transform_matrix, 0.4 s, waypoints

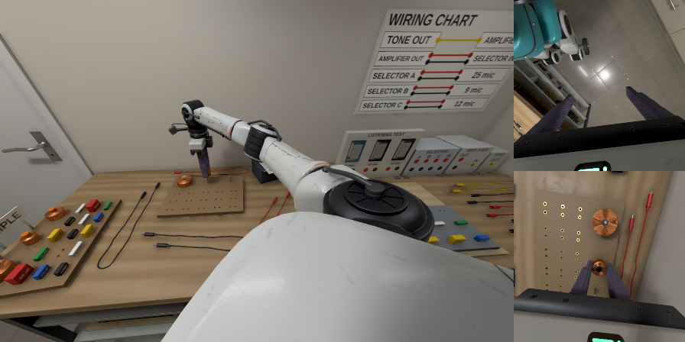R 563 -525 936, 0 0 -100, 49 -87 0, 33. L 270 330 1142, 0 0 -100, 0 100 0, 128. Base. Head -64 35. Camera 108 -79 1358, 36 -74 -57, -90 -44 0
right matrix: 0.872 0.489 -0.001 0.563 0.489 -0.872 0.001 -0.525 0.000 -0.001 -1.000 0.936; gripper: 0.033
left matrix: -1.000 0.000 0.000 0.270 0.000 1.000 0.000 0.330 0.000 0.000 -1.000 1.142; gripper: 0.128
base: 0.000 0.000 0.000
head: -1.121 0.607

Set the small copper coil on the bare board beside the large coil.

right matrix: 0.872 0.489 0.001 0.565 0.489 -0.872 -0.001 -0.525 0.001 0.001 -1.000 0.925; gripper: 0.000
head: -1.119 0.607
